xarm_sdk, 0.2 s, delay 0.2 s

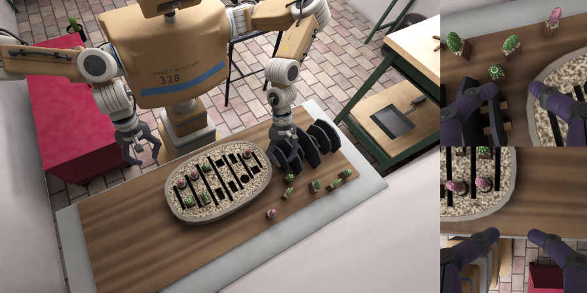R 367 -249 223, 25 0 -97, 0 -100 0, 31, tips 0 -24 146, 0 24 147. L 546 165 148, 55 -8 -83, -18 -98 -2, 35, tips 0 26 146, 0 -26 147. Base. Camera 725 -198 872, -40 23 -89, 46 89 3
right.set_servo_cartesian([367.0, -249.1, 222.6, -180.0, -14.2, 0.1])
right.set_gripper_position(208)
right.move_thumb(0.0, -23.9, 146.3)
right.move_index(0.0, 23.6, 147.0)
left.set_servo_cartesian([545.8, 165.4, 148.0, -178.8, -33.5, -11.0])
left.set_gripper_position(234)
left.move_thumb(0.0, 25.6, 146.0)
left.move_index(0.0, -25.6, 146.6)
base.move(0.0, 0.0, 0.0)

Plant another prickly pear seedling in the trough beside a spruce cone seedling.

right.set_servo_cartesian([366.9, -248.4, 222.6, -180.0, -14.2, 0.1])
right.set_gripper_position(209)
right.move_thumb(0.0, -23.4, 146.3)
right.move_index(0.0, 23.6, 146.9)
left.set_servo_cartesian([618.7, 225.4, 125.4, -179.7, -33.7, -18.5])
left.set_gripper_position(232)
left.move_thumb(0.0, 25.7, 146.0)
left.move_index(0.0, -25.6, 146.5)
